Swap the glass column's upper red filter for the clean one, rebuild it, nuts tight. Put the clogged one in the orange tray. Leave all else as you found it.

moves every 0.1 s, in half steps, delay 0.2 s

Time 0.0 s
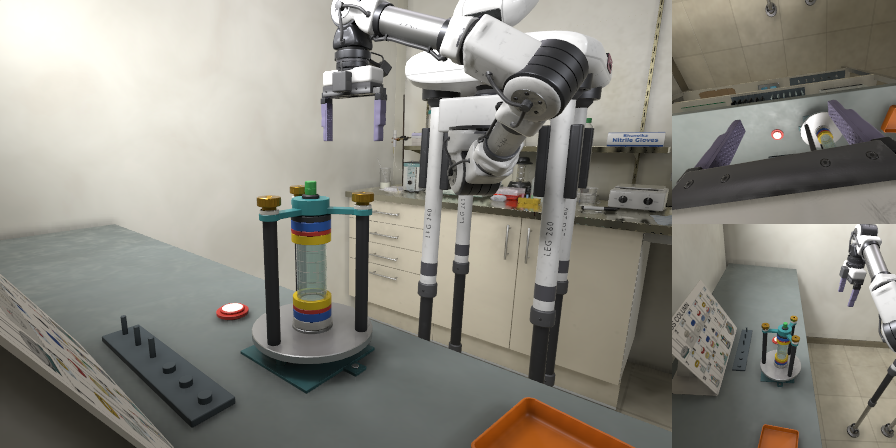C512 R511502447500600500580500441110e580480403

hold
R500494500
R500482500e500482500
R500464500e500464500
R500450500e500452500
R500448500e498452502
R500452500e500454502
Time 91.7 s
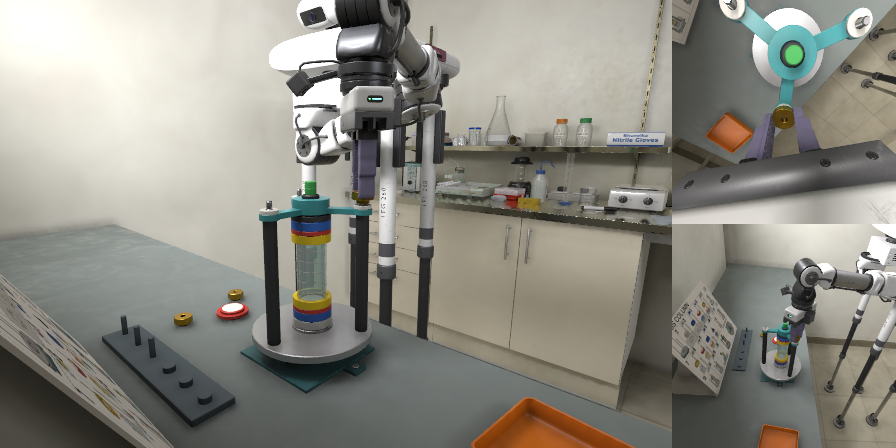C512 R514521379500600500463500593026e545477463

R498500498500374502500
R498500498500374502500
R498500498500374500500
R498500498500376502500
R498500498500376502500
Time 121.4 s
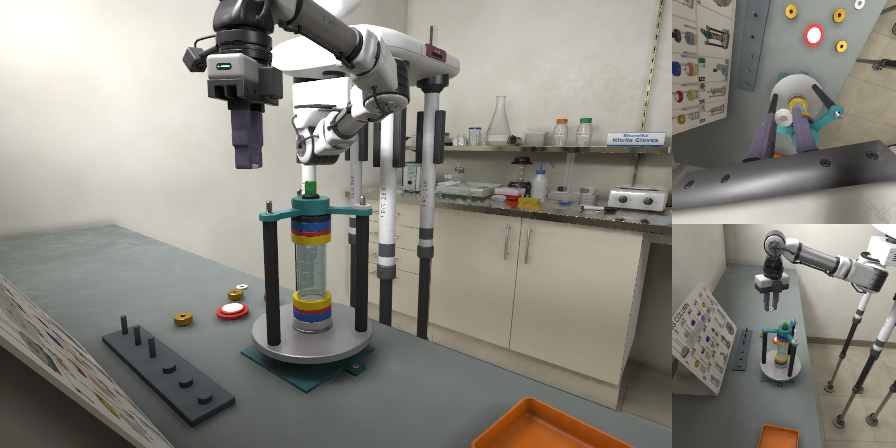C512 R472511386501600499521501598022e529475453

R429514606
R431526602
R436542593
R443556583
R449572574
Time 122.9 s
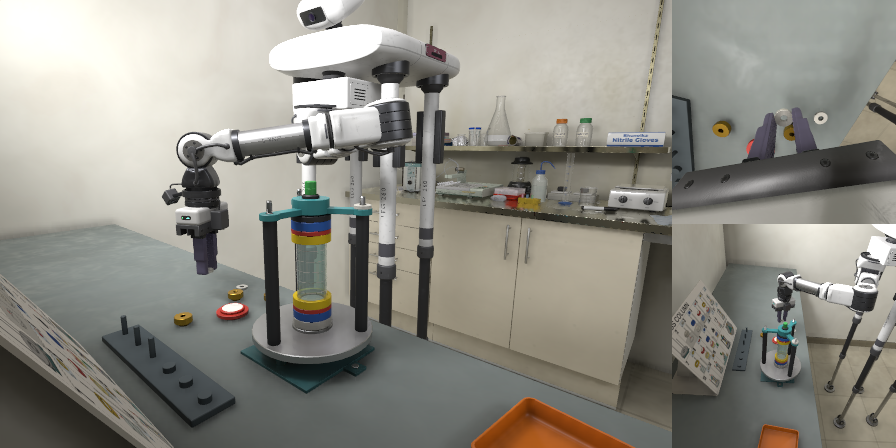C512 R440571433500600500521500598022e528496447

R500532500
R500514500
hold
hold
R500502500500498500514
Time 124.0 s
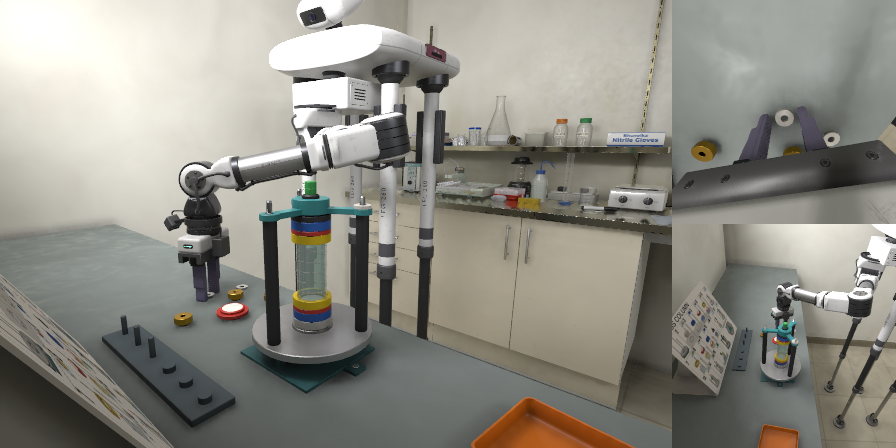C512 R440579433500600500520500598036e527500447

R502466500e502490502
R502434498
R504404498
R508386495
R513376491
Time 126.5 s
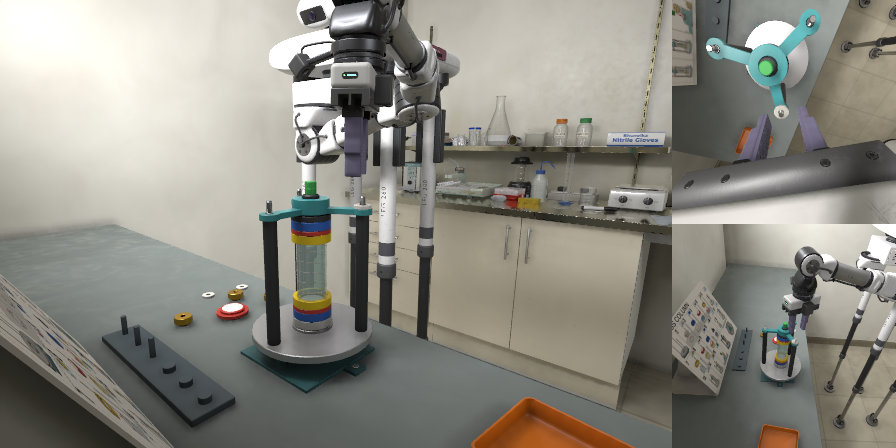C512 R513517380499600501520500598036e545480461

R500534500
hold
hold
hold
R500500500500500500478
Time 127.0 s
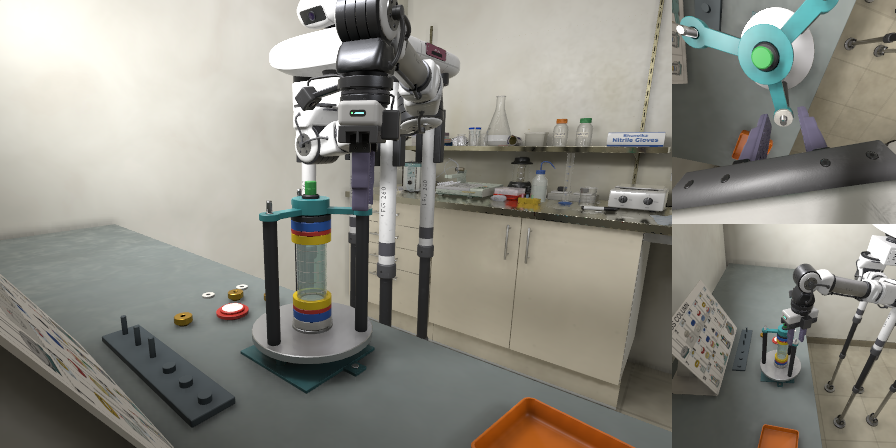C512 R514524380500600500520500598036e547484462

hold
hold
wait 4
R500500498500500500490
hold
R500500500
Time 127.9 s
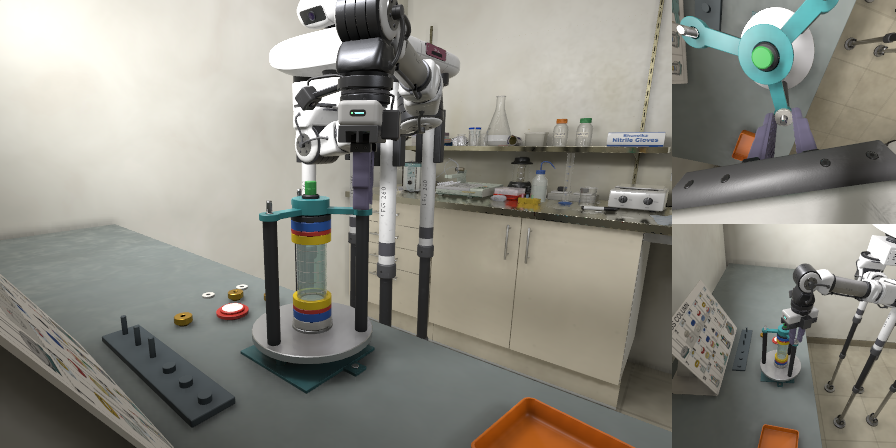C512 R514524380500600500520500598022e547484461

hold
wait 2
R500486500
R500470500
R496452504
R485444509
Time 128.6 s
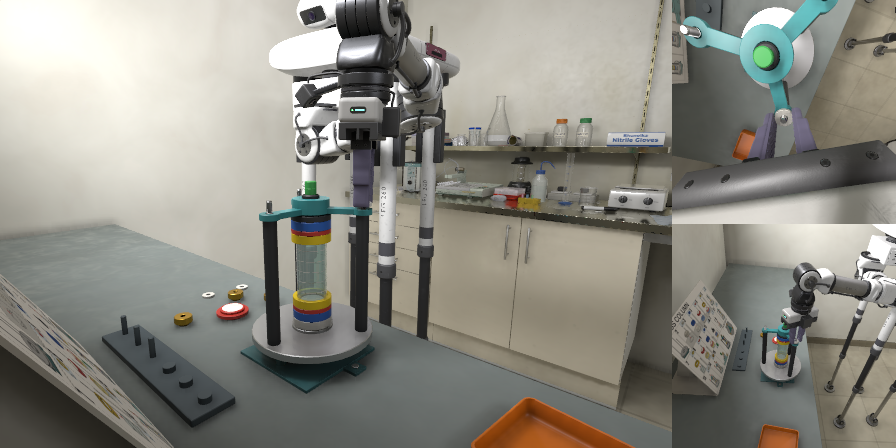C512 R514522379500600500520500598022e546482461

R464450519
R439468533
R416486547
R401496556
R394500559
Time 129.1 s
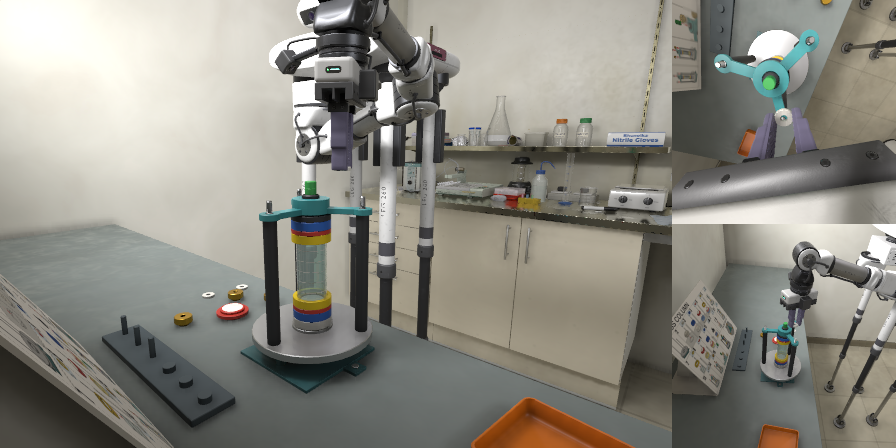C512 R502512386500600500520500598022e544477462

R392500561
R390500561
R391502559
R397512557
R403524554
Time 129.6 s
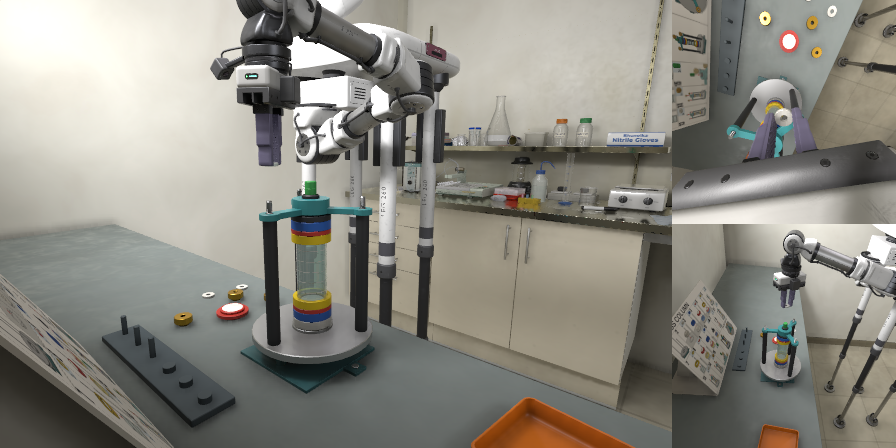C512 R474512401500600500520500598022e539475459

R411542549
R420560543
R429578536
R439594533
R452606526
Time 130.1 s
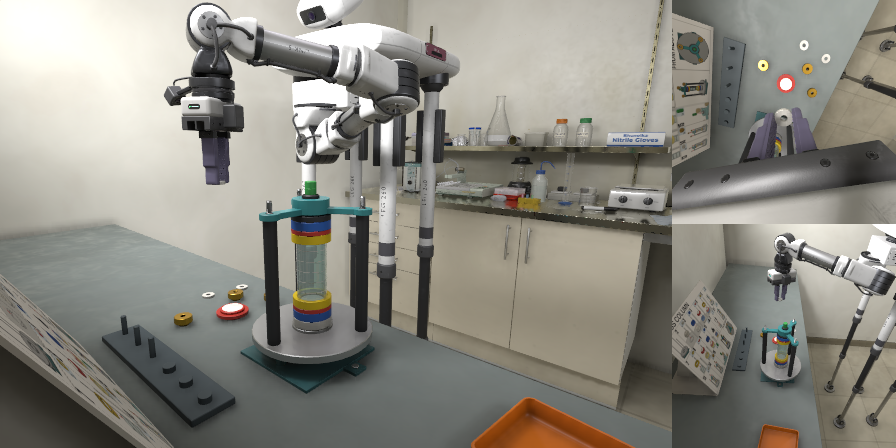C512 R452524413500600500520500598022e531478453

R464614519
R473618514
R481620510
R485620507
R492616503
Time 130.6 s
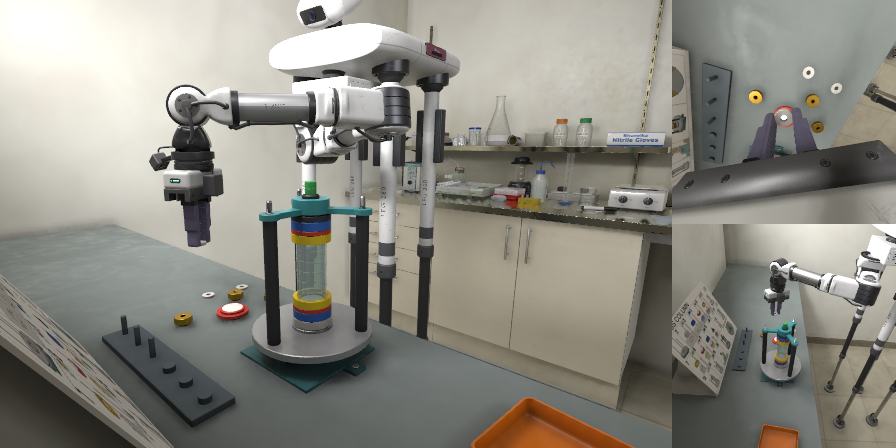C512 R442554418500600500520500598022e527491448

R496598502
R498576500e494544495
R500550500e496530498
R500532500e500522498
R500512500
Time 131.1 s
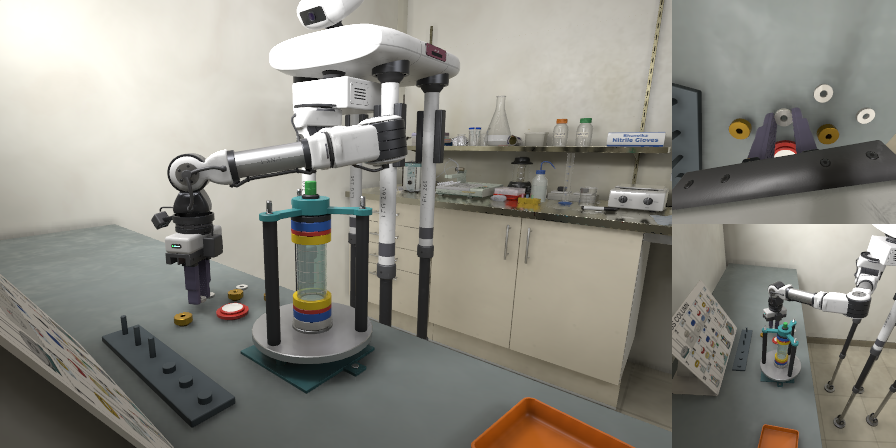C512 R441577419500600500520500598022e526503446

R500504500
hold
hold
R500500500
hold
hold
hold
R500500500500500500514
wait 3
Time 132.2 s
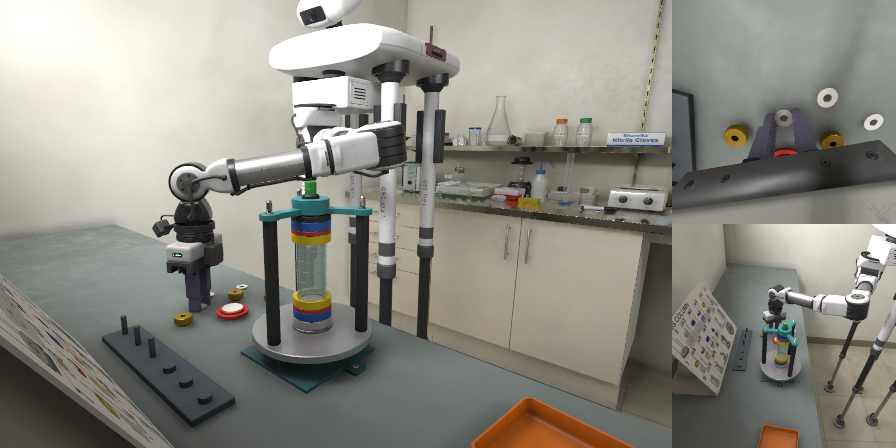C512 R441579419500600500520500598022e526504446

hold
hold
R500492500500500500528
R500472500
R502444498500502500500
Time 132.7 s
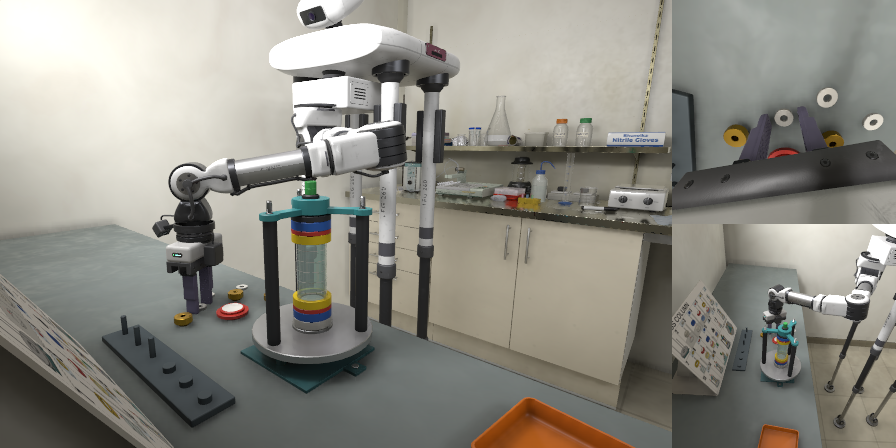C512 R441578419500600500520500598050e526504446

R504412498500504500500
R506388497
R510376495500504498500
R517374491500504498500
R523374486500504500500
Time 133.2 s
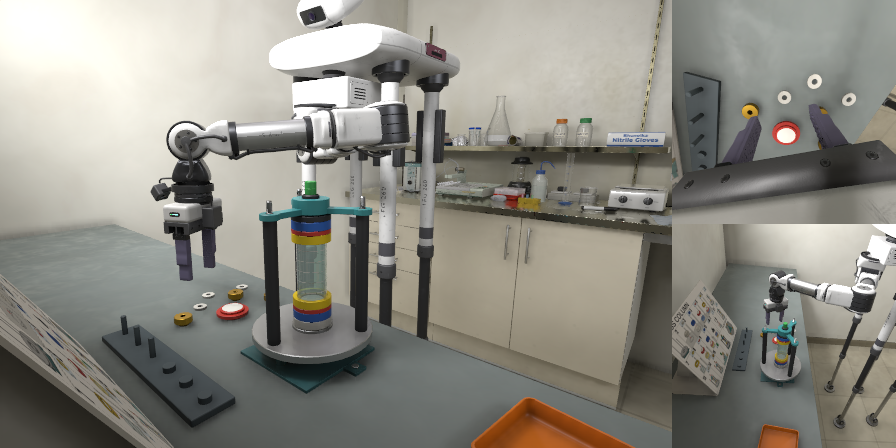C512 R442555418500600500523500597064e527491448

R532378481500504500500
R542382474500504500500
R551392466500504500500
R564408457502504500500
R575428450502504500500
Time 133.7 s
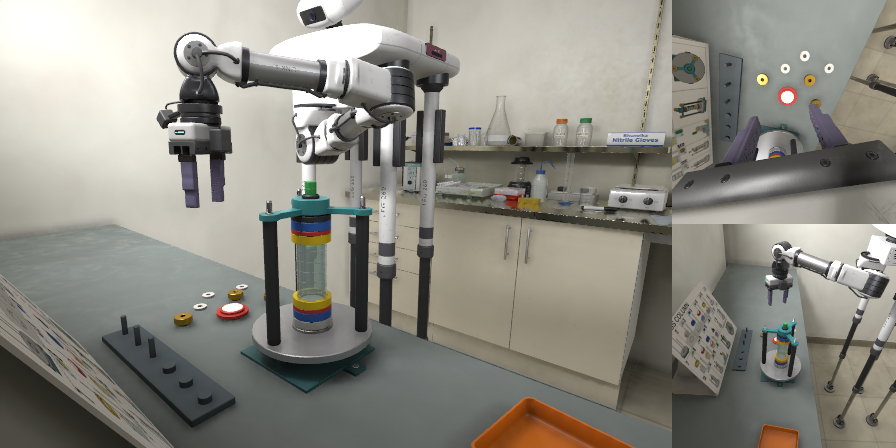C512 R451523412500600499526501597064e531477453

R583448445500504500500
R592464440498504498500
R600480432500504498500
R604492431500504500500
R604498431
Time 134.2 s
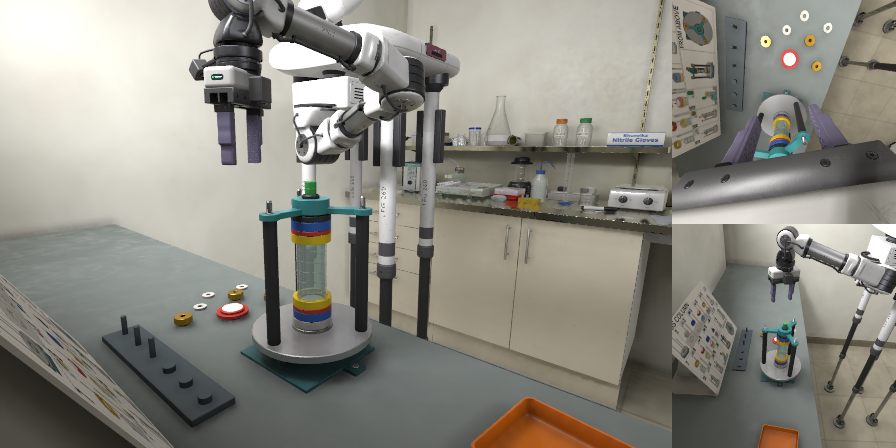C512 R474510398500600500530500595064e537474458

R596502438498504498500
R575510450498504498500
R549528466
R524552482
R506562495
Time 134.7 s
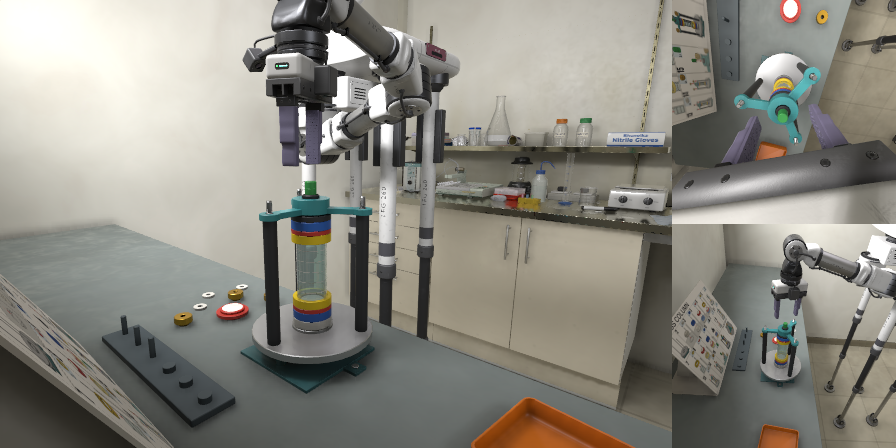C512 R496514383500600500532500595064e540477459

R498556500
R498538502
R500518500
hold
hold
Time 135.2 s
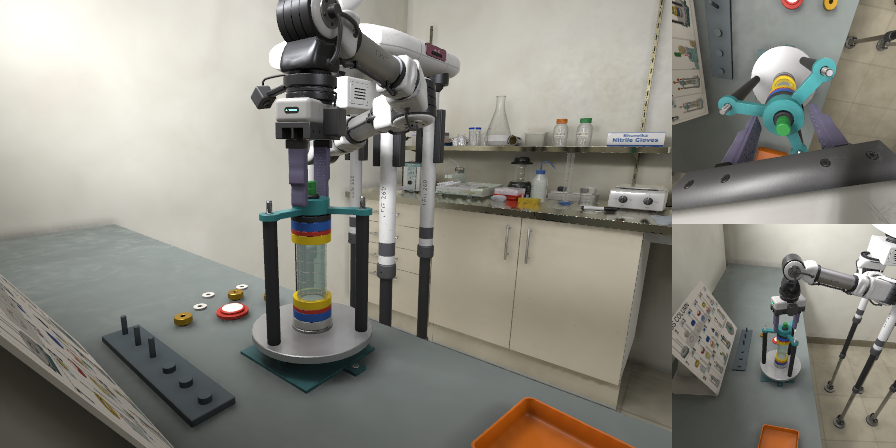C512 R496524383500600500532500595064e543483459

R500500500500500500477
hold
hold
hold
hold
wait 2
